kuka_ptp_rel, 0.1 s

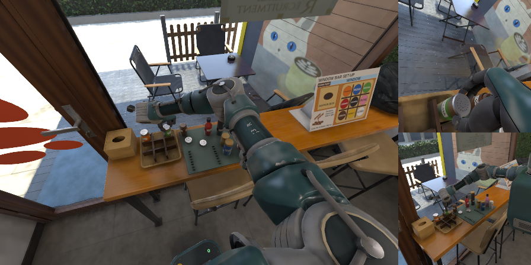R joints 84 16 -111 69 56 -80 113, 666 -100 1029, -1 -3 -100, 65 -76 1, 32, tips 15 24 124, 24 72 125, 7 69 125, -10 43 56, -22 42 51. Torso joints 890. Base. Head -25 50. Camera 126 -35 1607, 58 -27 -77, -42 -91 0

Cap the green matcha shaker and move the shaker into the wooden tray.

PTP_REL {A1 0.04, A2 0.04, A3 0.01, A4 0.01, A5 0.02, A6 0.00, A7 -0.05}
GRIP(16.8)
SET_thumb({thumb_x -1.0, thumb_y -7.1, thumb_z 2.0})
SET_index({index_x 0.8, index_y 4.6, index_z 1.0})
SET_middle({middle_x 0.0, middle_y 2.5, middle_z 0.9})
